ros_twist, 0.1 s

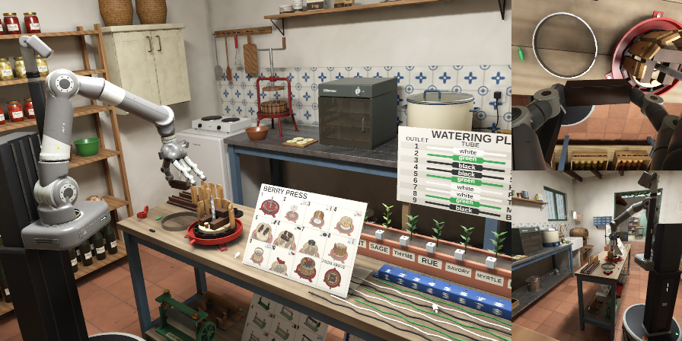R 388 341 224, 10 2 -99, 91 -41 8, 82, tips 0 -52 176, 30 125 157, 0 54 179, -30 126 155. Base. Camera 1148 -1281 799, -24 92 -30, 97 23 -8

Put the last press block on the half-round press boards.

twist: {linear: {x: 0.191, y: -0.191, z: -0.060}, angular: {x: 0.04, y: -0.03, z: -0.18}}
gripper: {position: 0.068}
thumb: {thumb_x: 0.000, thumb_y: 0.000, thumb_z: 0.000}
index: {index_x: 0.000, index_y: 0.000, index_z: 0.000}
middle: {middle_x: 0.000, middle_y: 0.000, middle_z: 0.000}
ring: {ring_x: 0.000, ring_y: 0.000, ring_z: 0.000}
cmd_vel: {linear: {x: 0.000, y: 0.000}, angular: {z: 0.00}}
